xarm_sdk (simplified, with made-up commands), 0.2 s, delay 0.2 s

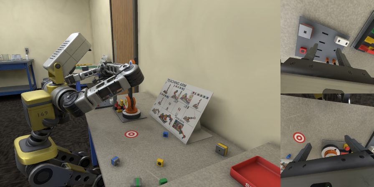R 302 -102 905, 0 0 -100, 0 100 0, 110. L 489 250 837, 2 -11 -99, -19 -98 11, 60. Base. Camera -210 -946 1242, 65 70 -29, 73 -68 -1
right.set_servo_cartesian([302.5, -102.4, 905.0, 180.0, 0.0, 180.0])
right.set_gripper_position(850)
left.set_servo_cartesian([489.3, 250.4, 837.3, 173.8, -2.2, -10.6])
left.set_gripper_position(467)
base.move(0.0, 0.0, 0.0)

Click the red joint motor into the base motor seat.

left.set_servo_cartesian([508.6, 282.6, 835.7, 173.8, 3.5, 24.3])
